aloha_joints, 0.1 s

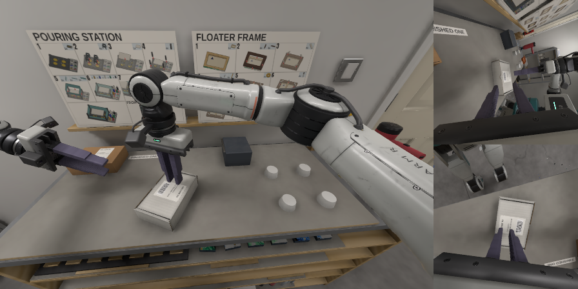R joints 99 1 -87 73 98 -96 -78, 469 48 959, 1 0 -100, 50 87 0, 18. L joints 80 45 -74 44 143 -105 -12, 525 252 990, -21 -88 -43, -21 -39 90, 40. Torso joints 305. Base. Head -12 35. Camera 156 -17 1290, 80 -16 -58, -20 -98 0
[1.403, 0.790, -1.285, 0.773, 2.491, -1.824, -0.209, 0.31, 1.736, 0.026, -1.510, 1.270, 1.703, -1.680, -1.363, 0.14, 0.305, 0.000, 0.000, 0.000, -0.201, 0.619]

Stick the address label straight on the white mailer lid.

[1.405, 0.791, -1.285, 0.774, 2.491, -1.825, -0.207, 0.31, 1.770, 0.171, -1.506, 1.424, 1.753, -1.696, -1.348, 0.45, 0.304, 0.000, 0.000, 0.000, -0.200, 0.619]
